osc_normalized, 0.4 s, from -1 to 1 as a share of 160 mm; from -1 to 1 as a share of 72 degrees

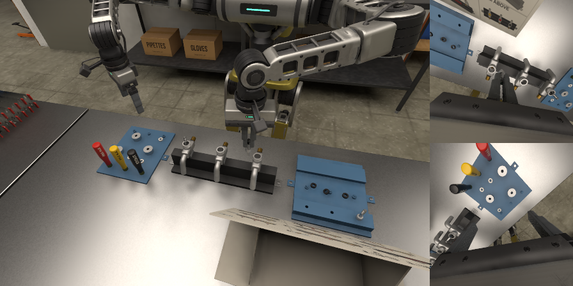R 454 -303 1056, 0 0 -100, -47 -88 0, 110. L 490 101 1044, 0 0 -100, 29 -96 0, 7. Base. Camera 896 223 1498, -60 -33 -73, -40 91 -8

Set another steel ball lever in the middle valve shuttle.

[0.000, 0.000, 0.000, 0.000, 0.000, 0.000, -1.00, -0.040, -0.455, -0.023, 0.000, 0.000, 0.000, 1.00, 0.000, 0.000, 0.000]
